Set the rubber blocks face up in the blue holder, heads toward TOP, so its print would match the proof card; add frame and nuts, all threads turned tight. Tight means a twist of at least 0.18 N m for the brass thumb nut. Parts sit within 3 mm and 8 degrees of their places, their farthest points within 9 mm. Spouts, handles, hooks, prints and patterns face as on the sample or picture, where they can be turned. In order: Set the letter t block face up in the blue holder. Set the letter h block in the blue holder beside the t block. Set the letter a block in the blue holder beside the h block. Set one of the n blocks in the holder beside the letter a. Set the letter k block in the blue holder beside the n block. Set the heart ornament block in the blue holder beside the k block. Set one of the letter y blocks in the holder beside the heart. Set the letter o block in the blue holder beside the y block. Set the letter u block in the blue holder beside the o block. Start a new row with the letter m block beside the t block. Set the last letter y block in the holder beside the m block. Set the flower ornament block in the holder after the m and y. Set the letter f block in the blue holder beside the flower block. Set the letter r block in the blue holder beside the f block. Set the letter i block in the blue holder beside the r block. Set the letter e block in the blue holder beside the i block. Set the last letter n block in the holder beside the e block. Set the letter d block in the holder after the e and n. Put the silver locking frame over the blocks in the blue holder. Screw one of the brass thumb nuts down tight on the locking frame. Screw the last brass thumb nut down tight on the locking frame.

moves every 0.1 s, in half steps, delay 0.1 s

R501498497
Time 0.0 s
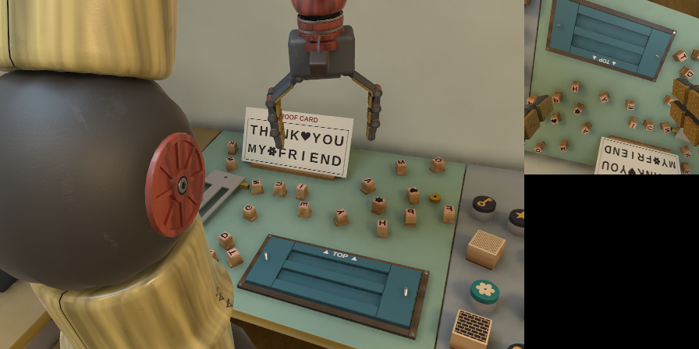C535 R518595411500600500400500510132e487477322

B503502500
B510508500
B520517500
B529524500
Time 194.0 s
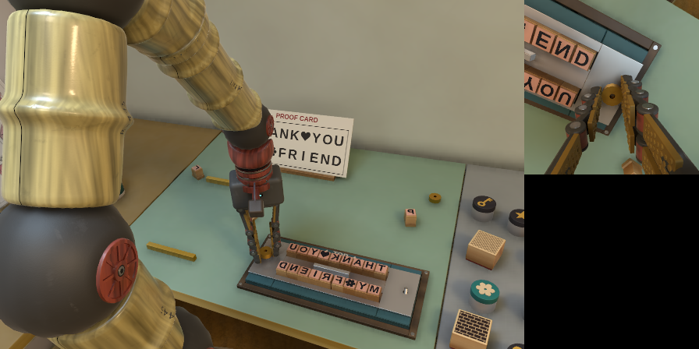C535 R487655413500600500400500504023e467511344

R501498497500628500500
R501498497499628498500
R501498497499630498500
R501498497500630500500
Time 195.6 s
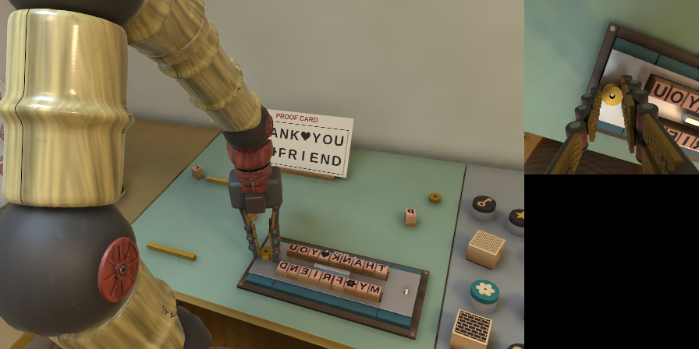C535 R487655413500600500600500497023e467511344

hold
R499498498500500500510
R499498498500500500507
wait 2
R502498499
R502498499
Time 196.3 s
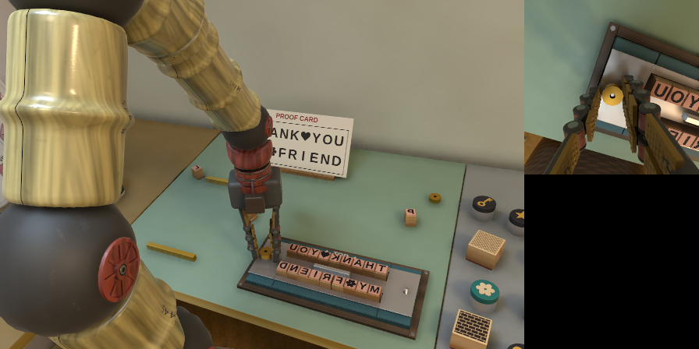C535 R487655413500600500600500496029e467511344

R502488499
R501472497
R502466499502474499500
R501480497500426500500
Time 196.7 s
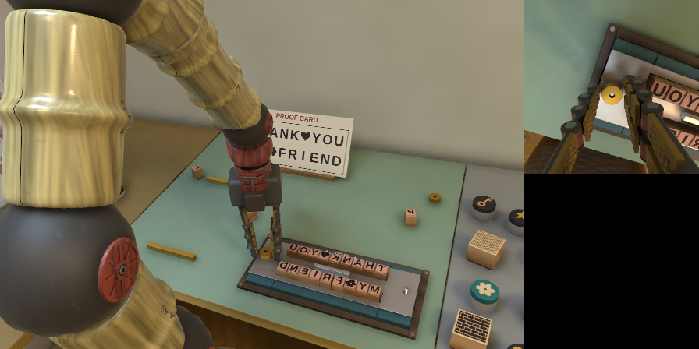C535 R487653413500600500600500496030e466510343

R501494497500388500500
R502498499500372500500
R501498497500370500500
R500498496500370500500
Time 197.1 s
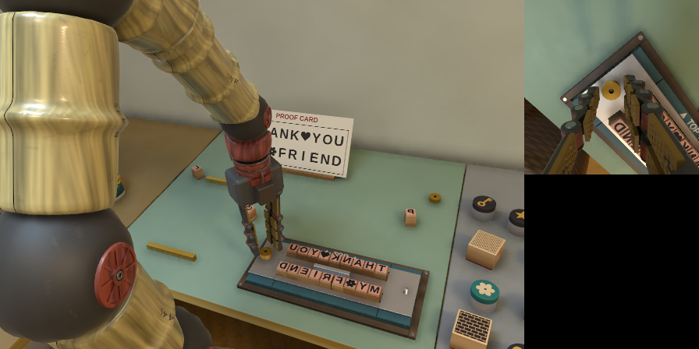C535 R487651413500600500582500557030e466509341

R501496497500372500500
R502496499500372500500
R504496498498372501500
R504498498498370501500
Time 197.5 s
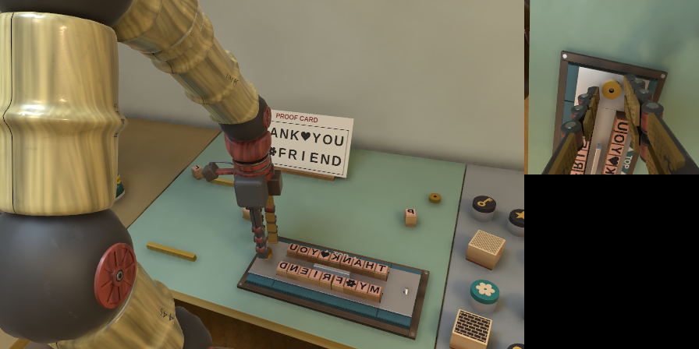C535 R487651413500600500507500600030e466509341

R502498499501370502500
R501498497501370502500
R501498497500372500500
R502496499500372500500
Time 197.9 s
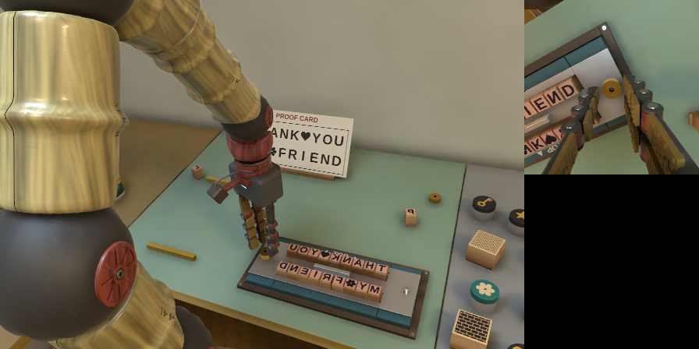C535 R488651413500600500427500568030e466509341

R500498500500372500500
R500498500500370500500
R501498497500370500500
R502496499500370500500
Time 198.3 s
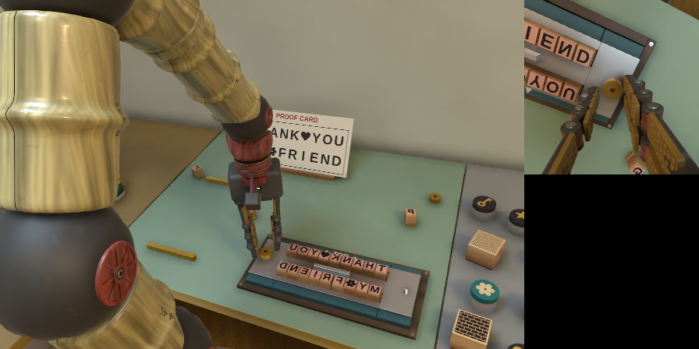C535 R488651413500600500401500486030e466509341

R499496498500372500500
R500498500500372500500
R499498498500372500500
R499498498501370502500
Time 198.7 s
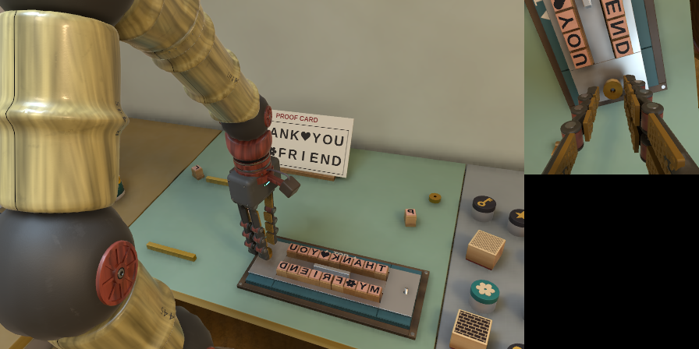C535 R488651413500600500448500415030e466509341

R499498498501370502500
R501498497500370500500
R501496497500372500500
R499496498500372500500
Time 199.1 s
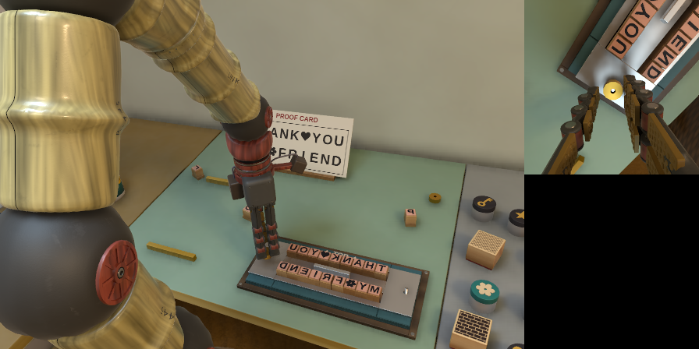C535 R487651414500600500534500406030e466509341

R499506498500398500500
R499522498500444500500
R501526497
R501514497
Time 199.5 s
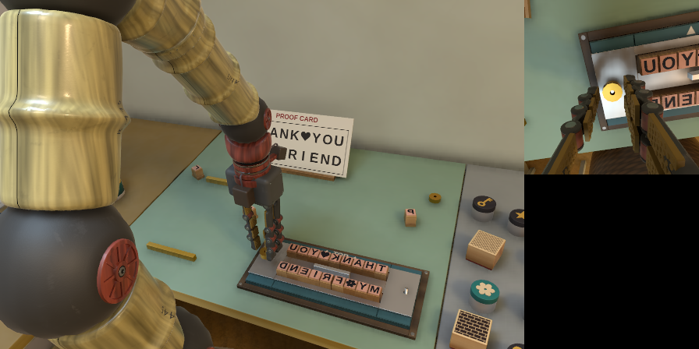C535 R487653413500600500586500448030e466510343

R501502497
hold
hold
R502496499500500500485
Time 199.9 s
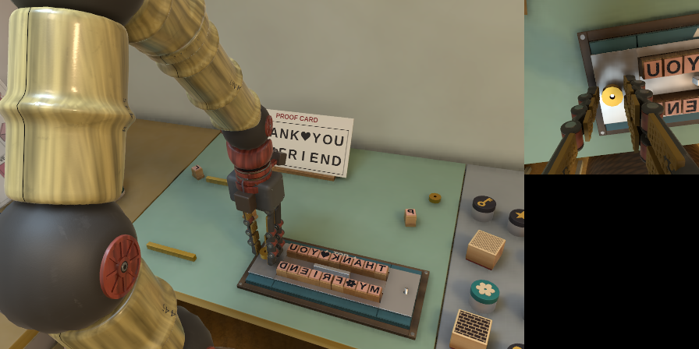C535 R487655413500600500586500449030e467510344

hold
R499496498500502500500
hold
R499498498502510499500
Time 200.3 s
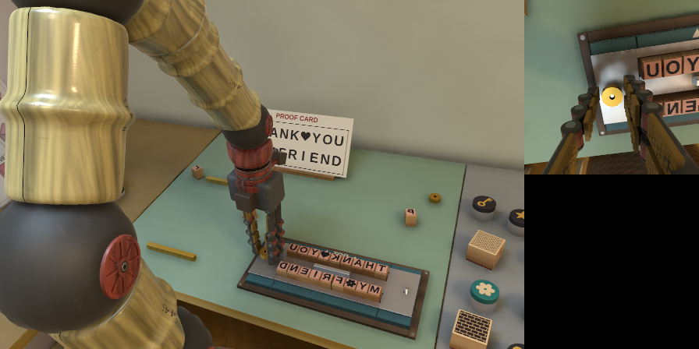C535 R487655414500600500586500448028e467510344

R502498499502522499500
R502498499500560500500
R502498499501598502500
R502498499500622500500
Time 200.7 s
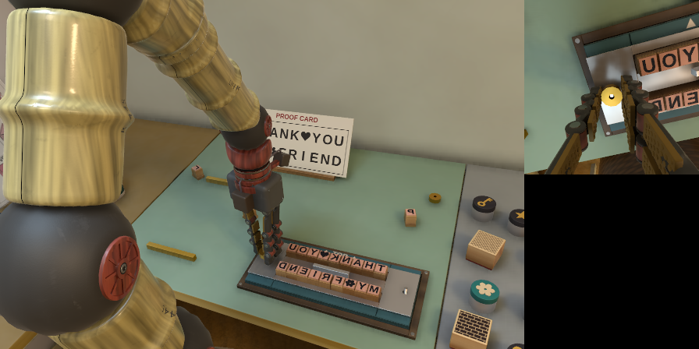C535 R487655413500600500575500434023e467510344

R501498497500628500500
R501498497500628500500
R501498497500628500500
R502498499500628500500
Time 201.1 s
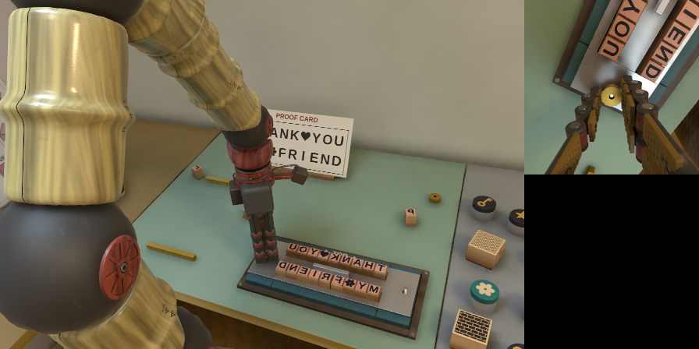C535 R487655413500600500499500400023e467510344

R502498499500628500500
R502498499500626500500
R504498498500626500500
R504498498500628500500
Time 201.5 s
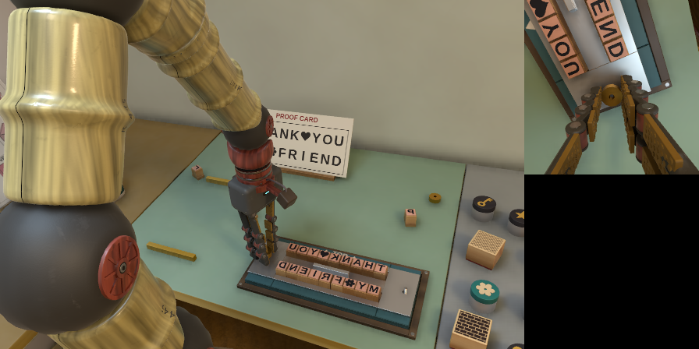C535 R487655413500600500422500437023e467510344

R504498498499628498500
R504498498499628498500
R504498498500628500500
R504498498502628499500
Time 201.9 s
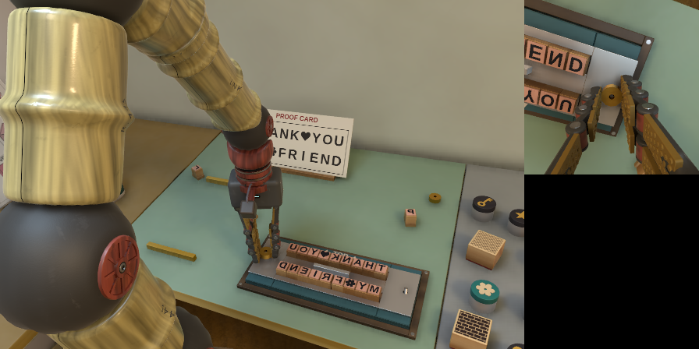C535 R487655413500600500402500519023e467510344

R502498499501626497500
R502498499499626498500
R502498499500628500500
R501498497500628500500
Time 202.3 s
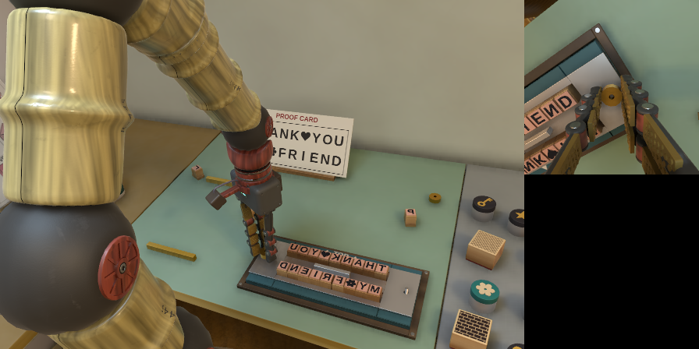C535 R487655413500600500452500588023e467510344

R501498497500628500500
R501498497499628498500
R501498497499628498490
R501498497500626500500
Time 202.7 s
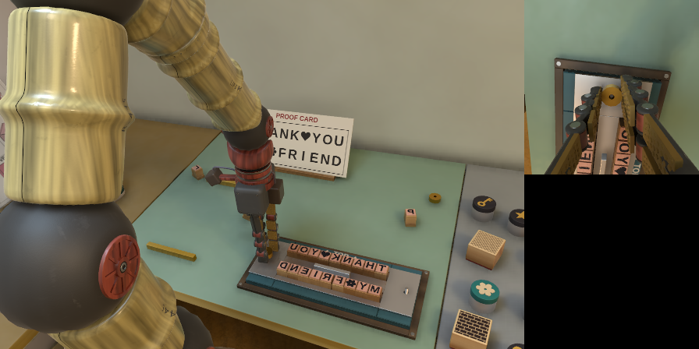C535 R487655413500600500537500593023e467510344

R501498497500626500500
R501498497500628500500
R501498497500620500500
R499498498500578500500
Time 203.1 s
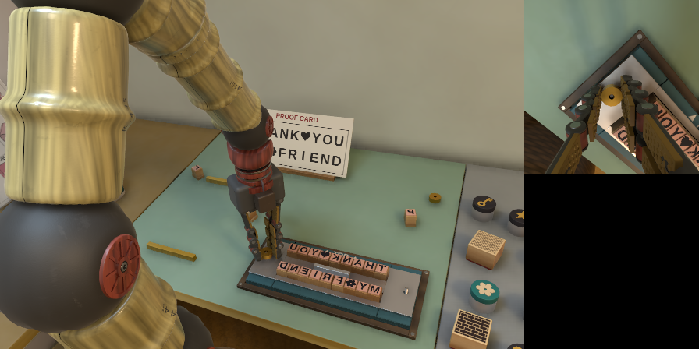C535 R487655413500600500595500531023e467510344

R499498498500534500500
hold
hold
R499498498500498500510
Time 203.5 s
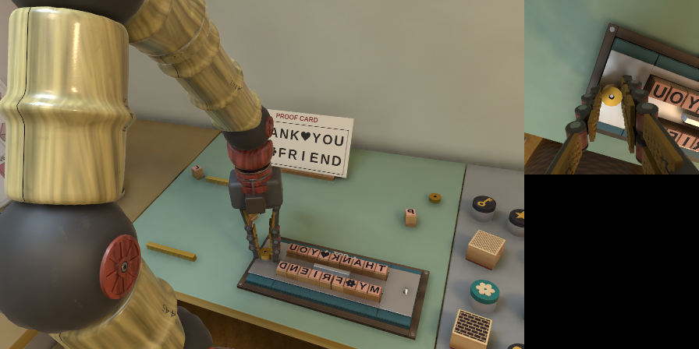C535 R487655413500600500600500496023e467510344

R499498498500498500507
hold
hold
hold
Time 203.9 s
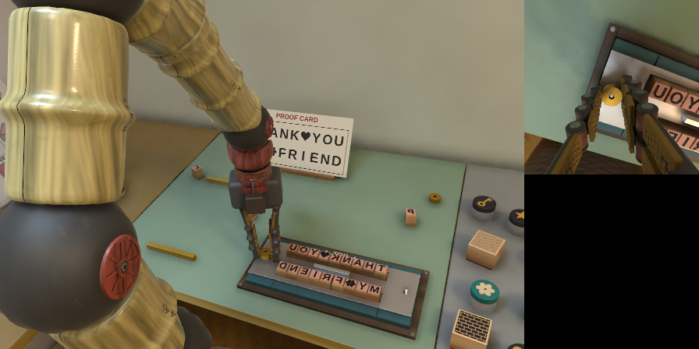C535 R487655413500600500600500497023e467510344

hold
R501494497
R501480497
R501466497500492500500
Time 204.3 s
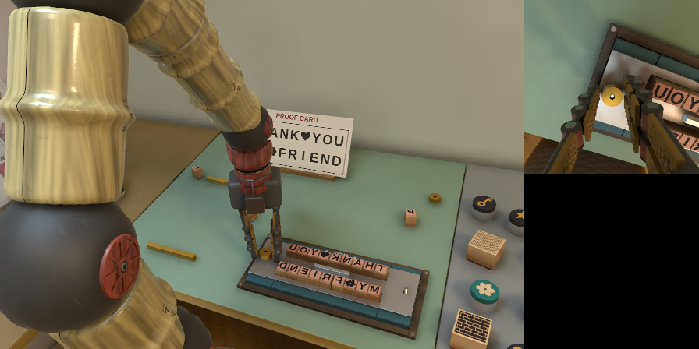C535 R487655413500600500600500497030e467510344

R502470499500452500500
R501486497500406500500
R502498499500378500500
R502500499500372500500
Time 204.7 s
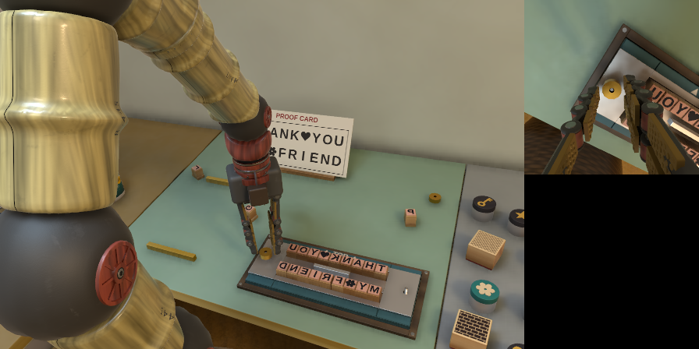C535 R487651413500600500596500528030e466509341

R501498497500370500500
R500496496500370500500
R503496497500370500500
R504498498500372500500
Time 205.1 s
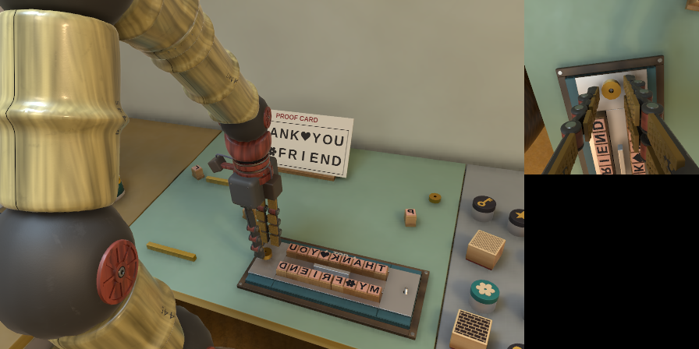C535 R487651413500600500539500592030e466509341

R502498499500372500500
R502498499500372500500
R501496497498370501500
R501498497498370501500
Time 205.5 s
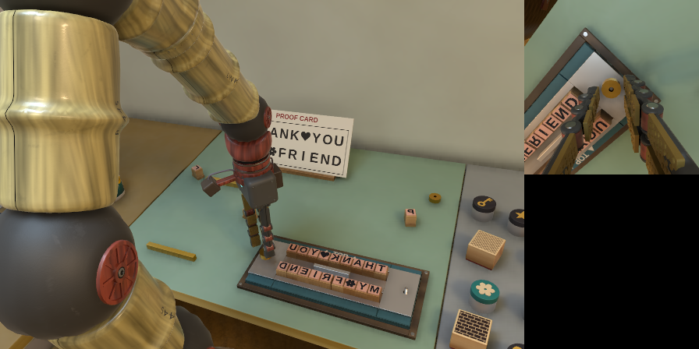C535 R487651413500600500454500589030e466509341

R502498499500370500500
R502498499501372502500
R502496499501372502500
R500496500500372500500
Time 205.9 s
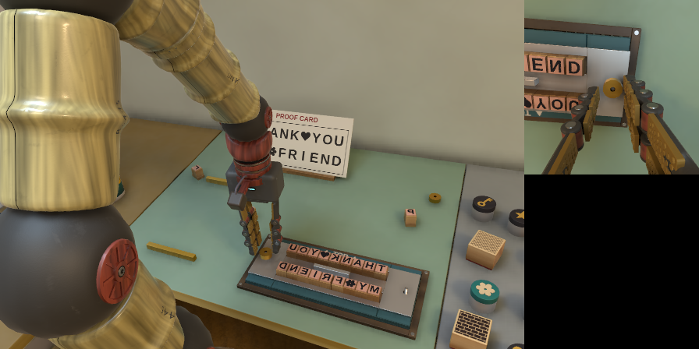C535 R488651413500600500402500519030e466509341

R500498500500370500500
R499498498500370500500
R501498497500370500500
R499496498500372500500
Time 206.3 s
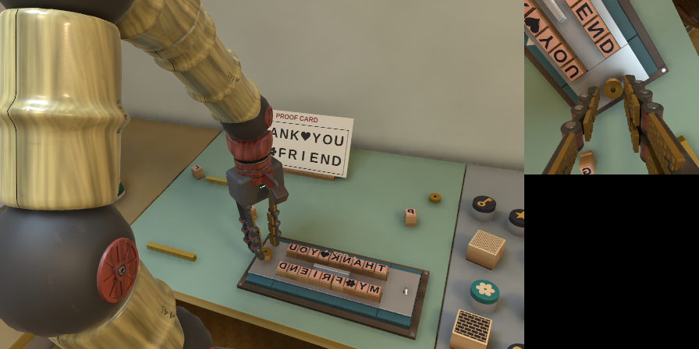C535 R488651414500600500423500436030e466509342

R499498498500372500500
R500498500500372500500
R499498498501370502500
R499496498501370502500
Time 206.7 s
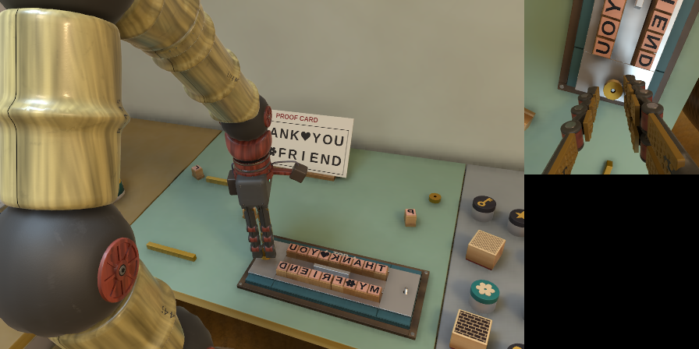C535 R487651414500600500501500400030e466509342

R501496497500370500500
R501500497500380500500
R499514498500420500500
R499528498
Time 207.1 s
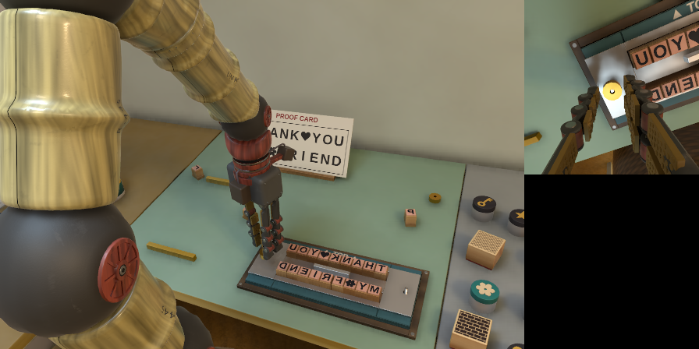C535 R487651414500600500577500437030e466509342

R501524497
hold
hold
hold
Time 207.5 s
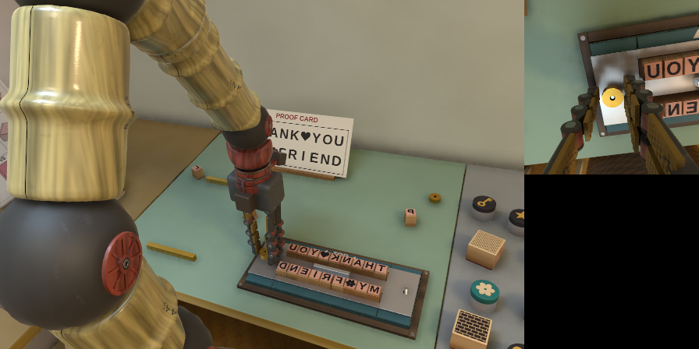C535 R487656414500600500586500449030e467510345

hold
R499498498501500502485
hold
hold
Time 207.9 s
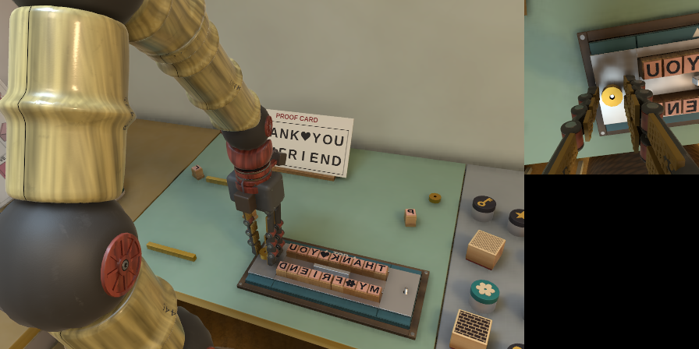C535 R487655413500600500586500449030e467510345

R501496497500502500500
R501496497500510500500
R502498499500524500500
R502498499500560500500
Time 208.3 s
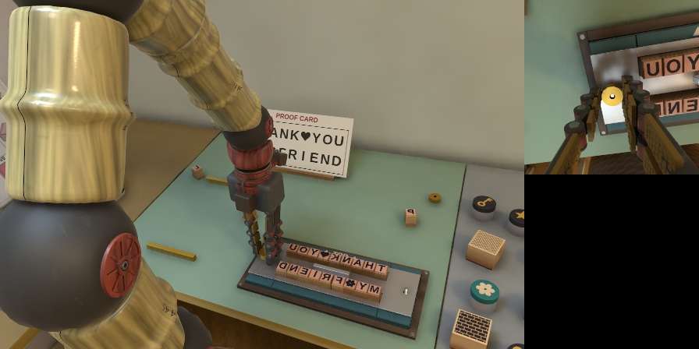C535 R487655413500600500584500446024e467510345

R502498499500598500500
R502498499499622498500
R502498499499628498500
R502498499499628498500
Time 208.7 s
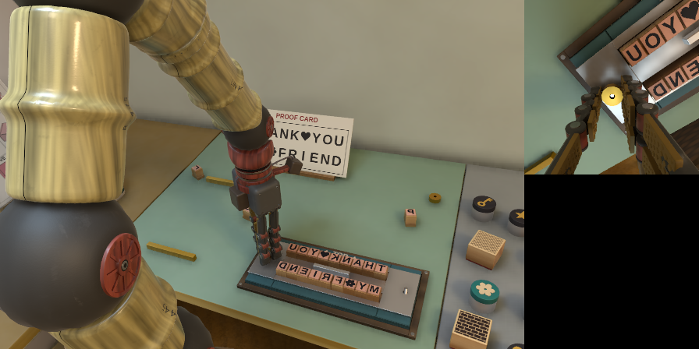C535 R487655413500600500541500409023e467510345

R501498497500626500500
R501498497500626500500
R501498497500628500500
R501498497500628500500
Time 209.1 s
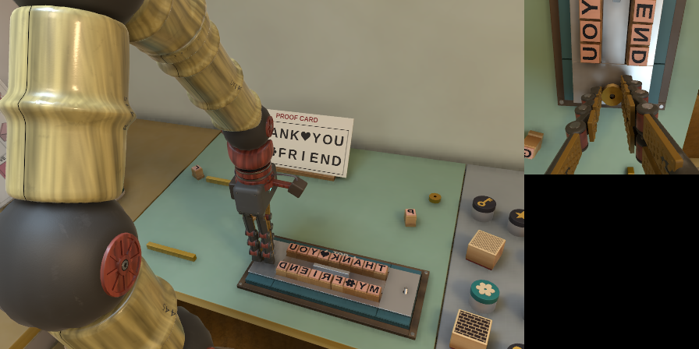C535 R487655413500600500457500410023e467510345

R501498497500628500500
R501498497500628500500
R501498497500628500500
R501498497500626500500
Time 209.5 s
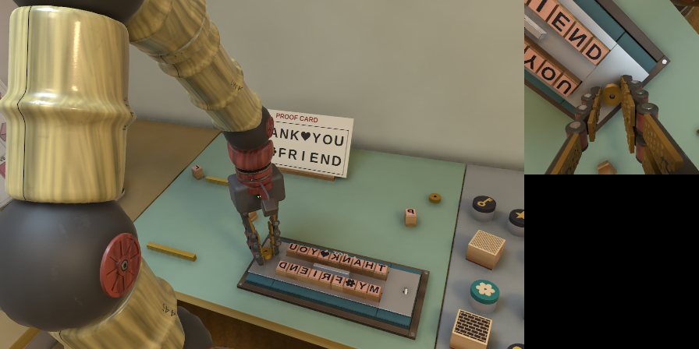C535 R487655413500600500403500476023e467510345

R501498497500626500500
R501498497500628500500
R501498497500628500500
R501498497500628500500
